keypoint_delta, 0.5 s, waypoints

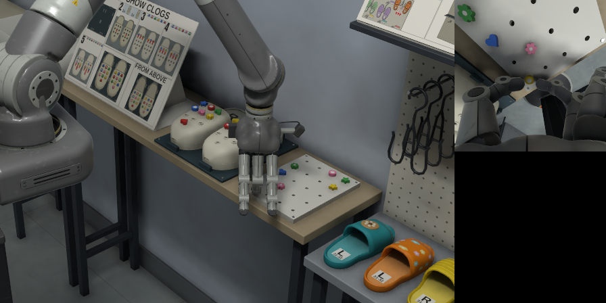R 95 930 1454, 0 100 0, 2 0 -100, 20, tips 0 -23 158, 30 122 159, 0 20 160, -30 122 159. Camera 941, 2 50 86, 100 -4 0

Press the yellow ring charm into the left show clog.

R500504500501501490500501509t500505500i500502498m500495500r500503497
